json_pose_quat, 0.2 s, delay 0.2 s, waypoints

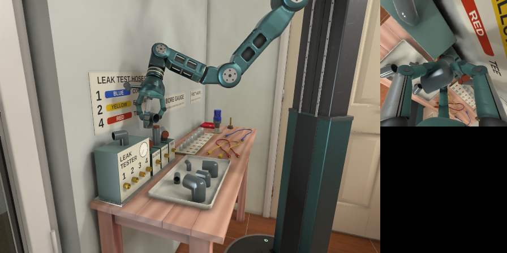R 588 -74 1041, 16 -18 -97, -25 -96 14, 34, tips 0 -25 152, 21 12 151, -23 13 152. Base. Camera 648 741 1211, -26 -94 -24, -96 26 1
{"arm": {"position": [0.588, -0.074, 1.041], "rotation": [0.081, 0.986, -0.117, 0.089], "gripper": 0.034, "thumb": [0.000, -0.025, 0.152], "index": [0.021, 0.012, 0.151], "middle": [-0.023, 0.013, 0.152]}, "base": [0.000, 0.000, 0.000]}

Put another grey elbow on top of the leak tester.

{"arm": {"position": [0.633, -0.056, 1.032], "rotation": [0.080, 0.982, -0.146, 0.088], "gripper": 0.020, "thumb": [0.000, -0.005, 0.142], "index": [-0.001, -0.001, 0.139], "middle": [0.002, -0.003, 0.138]}, "base": [0.001, 0.000, 0.000]}
